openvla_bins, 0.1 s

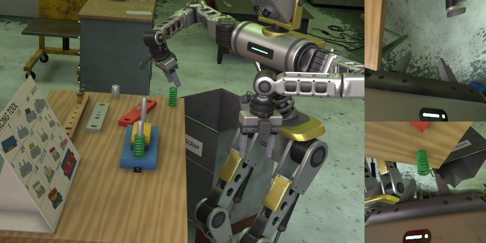R -32 -157 2280, 36 73 58, -51 -37 78, 49. L 206 89 1627, -8 92 38, 97 -1 23, 68. Base. Camera 833, 7 -92 -38

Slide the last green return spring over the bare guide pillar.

128 131 129 128 128 128 114 128 128 128 128 128 128 158 128 128 128
